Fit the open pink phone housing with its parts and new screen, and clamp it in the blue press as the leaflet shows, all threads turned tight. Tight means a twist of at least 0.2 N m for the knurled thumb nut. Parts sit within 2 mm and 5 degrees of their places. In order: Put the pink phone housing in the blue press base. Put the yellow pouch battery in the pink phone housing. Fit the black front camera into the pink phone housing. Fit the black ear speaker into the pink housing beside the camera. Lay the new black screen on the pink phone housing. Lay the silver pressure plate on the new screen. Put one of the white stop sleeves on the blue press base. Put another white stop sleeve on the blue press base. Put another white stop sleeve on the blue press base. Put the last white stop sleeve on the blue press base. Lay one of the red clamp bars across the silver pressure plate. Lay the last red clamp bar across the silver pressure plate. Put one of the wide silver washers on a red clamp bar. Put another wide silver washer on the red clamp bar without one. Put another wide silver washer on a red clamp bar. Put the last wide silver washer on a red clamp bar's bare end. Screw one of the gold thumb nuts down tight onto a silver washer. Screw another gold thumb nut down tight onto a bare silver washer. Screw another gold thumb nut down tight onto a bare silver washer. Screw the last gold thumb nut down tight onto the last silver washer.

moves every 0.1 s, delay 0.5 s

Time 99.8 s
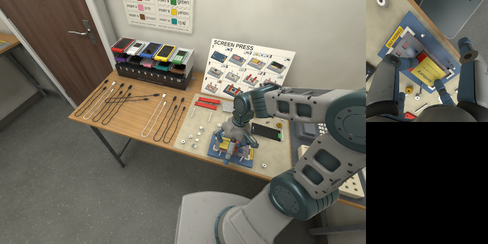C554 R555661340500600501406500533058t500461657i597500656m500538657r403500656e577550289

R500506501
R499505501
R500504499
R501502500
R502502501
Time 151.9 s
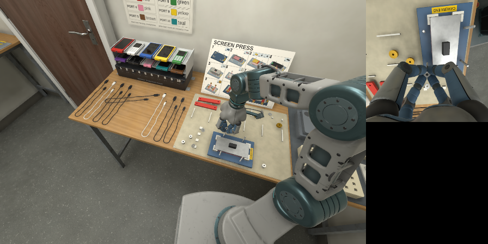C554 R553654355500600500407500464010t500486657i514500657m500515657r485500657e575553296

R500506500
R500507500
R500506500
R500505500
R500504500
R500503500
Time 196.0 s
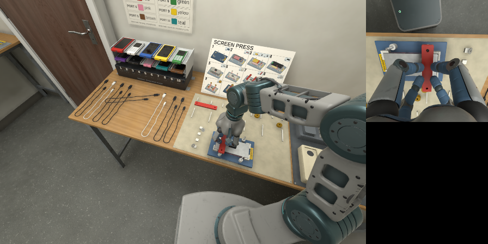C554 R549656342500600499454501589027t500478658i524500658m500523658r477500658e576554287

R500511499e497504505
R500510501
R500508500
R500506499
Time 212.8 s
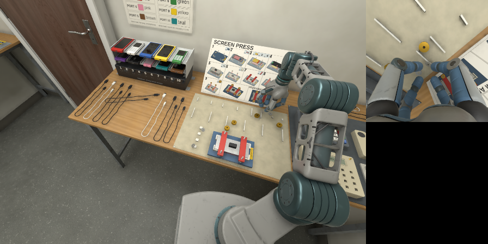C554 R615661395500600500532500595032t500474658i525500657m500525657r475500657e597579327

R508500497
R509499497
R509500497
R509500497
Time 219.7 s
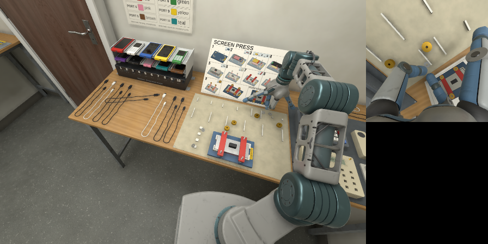C554 R615660395500600499521501598008t500486657i621500641m500513655r378500640e598580327

R500521500500496500500
R500521500500497500500
R500516500
R500509500
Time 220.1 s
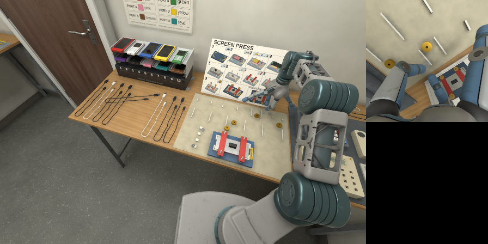C554 R615661395500600500521500598014t500483658i624500638m500516657r376500638e598580327

R500504500
hold
Rt500505500m500495500
R500501500
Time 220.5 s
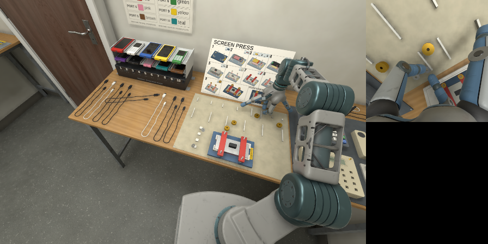C554 R615669395500600500516500599014t500483658i624500638m500516657r376500638e598582328

Rt500505500m500495500
Rt500505500m500495500
Rt500505500m500495500
Rt500506500m500495500
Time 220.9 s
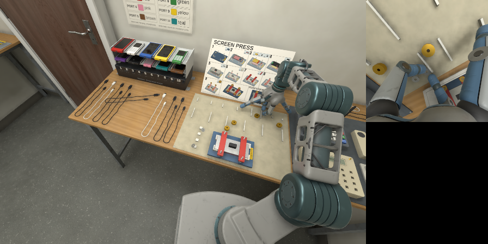C554 R615670395500600500516500599014t500484657i624500638m500516657r376500638e598583329

Rt500502498m500497498
Rt500504496i496500504m500493495r502500502
Rt500505496i493500506m500491494r507500506
hold
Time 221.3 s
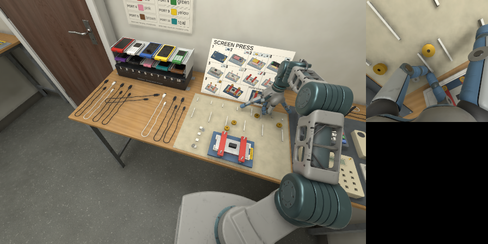C554 R615670395500600500516500599002t500490658i624500638m500510658r376500638e598583329

Ri493500505r507500506
Rt500506497i493500505r507500505
Ri493500505r507500505
Ri493500505r507500505
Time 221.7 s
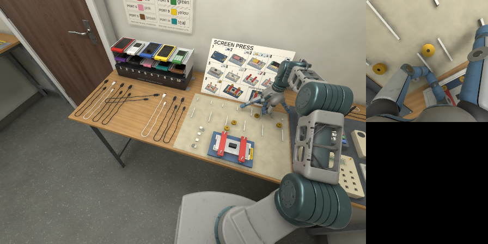C554 R615670395500600500516500599000t500490657i622500640m500509657r377500639e598583328

R500498500i493500505r507500505
R499492499i493500504r507500505
R497484497i493500504r504500502
R494477493r500500499
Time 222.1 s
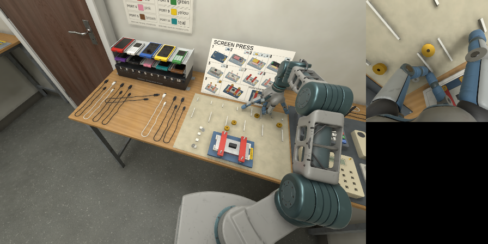C554 R615670395500600500516500599000t500490657i614500646m500509657r386500646e598583328

R489473487i495500503r497500498
R483472479500499500500i496500502r499500499
R476474471500498500500r504500502
R469477463499497500500r504500502e488474463
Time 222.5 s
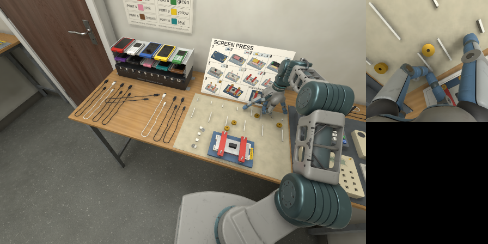C554 R614668395500600500516500599000t500490657i605500652m500509657r394500652e598582328

R463481457499497501500i498500500r504500502e488476458
R459485452499497501500r504500502
R458490450499497501500
R457496449499497500500r504500502
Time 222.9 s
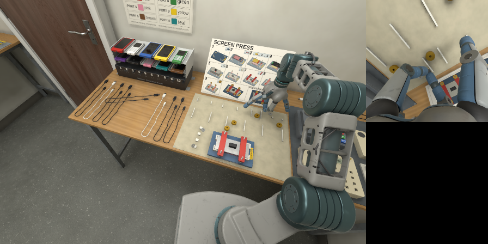C554 R609657388501600501515499599000t500490657i600500655m500509657r393500651e596574321

R460501453499497500500
R465505459499497501500
R474508469r502500501
R483511479499499501500
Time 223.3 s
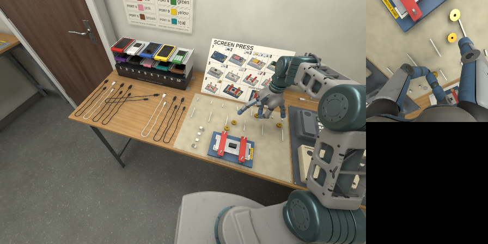C554 R593650370501600501511499599000t500491657i597500655m500509657r398500654e590563304

R490509489
R496505496
hold
hold
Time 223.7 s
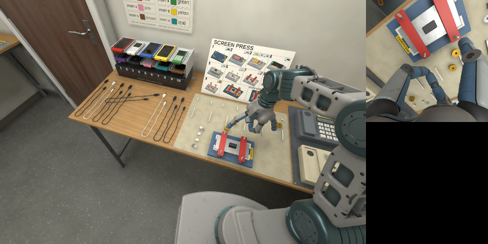C554 R578651352501600501507499600000t500491657i597500655m500509657r401500655e585556287

hold
R499501500
R499503500
R499505500
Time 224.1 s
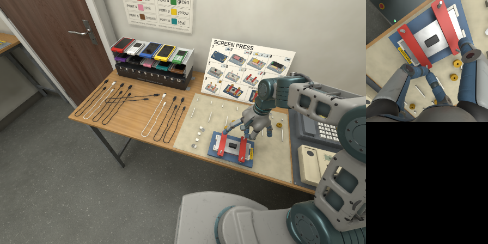C554 R574654348500600500507500600000t500491657i597500655m500509657r402500656e584555284

R500506501
R500505500
R500504500
R500504500
R500504500
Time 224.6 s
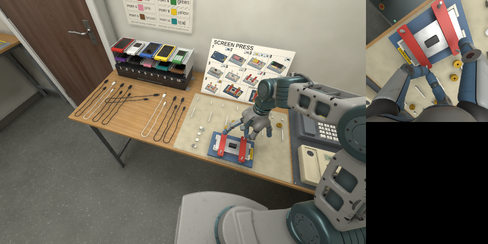C554 R574654348500600500507500600000t500491657i597500655m500509657r402500656e584555285

hold
hold
hold
Rt500504497i503500499m500493496r498500499
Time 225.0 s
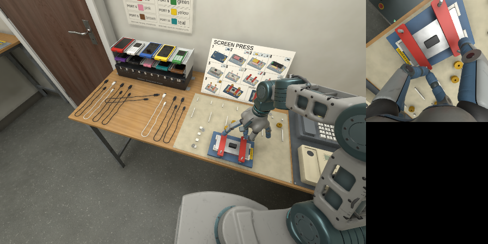C554 R574657348500600500507500600000t500491657i597500655m500509657r402500656e584555286

Rt500500499i513500494m500499498r488500493
Rt500494500i522500487m500506500r483500490
Rt500493501i518500488m500508501r478500485
Rt500493501i516500488r485500489
Rr490500492
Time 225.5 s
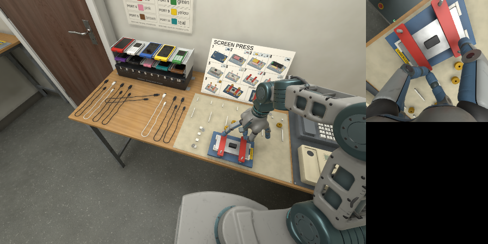C554 R574658348500600500507500600000t500491657i597500655m500509657r402500656e584556286

Rt500499500r495500495
hold
R500496500
R500489500
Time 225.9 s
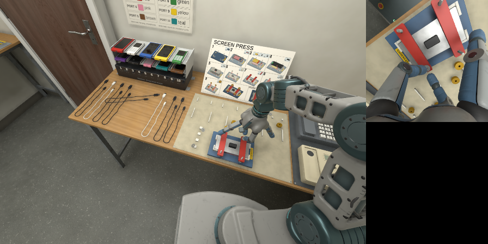C554 R574658348500600500507500600011t500485657i617500644m500514657r383500645e584556286

R500488500
R500493500
hold
hold
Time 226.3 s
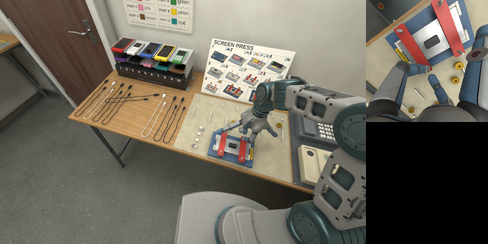C554 R574657348500600500507500600015t500483657i624500638m500517658r376500639e584556286

hold
R495495502500498500500
R488489504501495500500
R474488509505486500500
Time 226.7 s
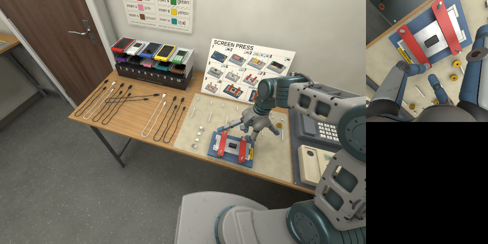C554 R574654348500600500507500600015t500483657i624500638m500517658r376500638e584555285

R462491513509477501500
R450495517512467503500
R444498520513461505500e490503503
R442504521513460507500e490507510
R444510520512462508500
